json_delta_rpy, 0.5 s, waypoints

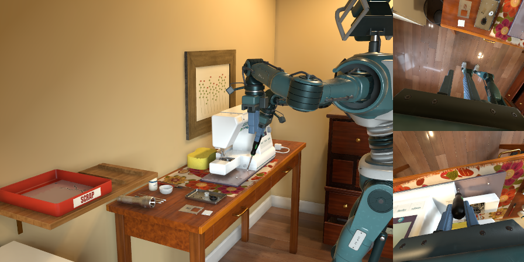R 518 -145 947, 30 -3 -95, -4 100 -4, 25. L 358 328 1095, 1 0 -100, 1 -100 0, 24. Base. Camera -138 1598 1382, 48 -85 -21, -87 -49 -2

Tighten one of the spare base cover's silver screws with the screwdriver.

{"right": {"position": {"x": 0.7, "y": 2.2, "z": -1.7}, "rotation": {"roll": 16.3, "pitch": 7.6, "yaw": -58.5}, "grip": 0.00}, "left": {"position": {"x": 0.5, "y": -0.3, "z": 0.4}, "grip": 0.23}, "base": {"forward": -0.6, "left": -0.7, "turn_left": 0.0}}
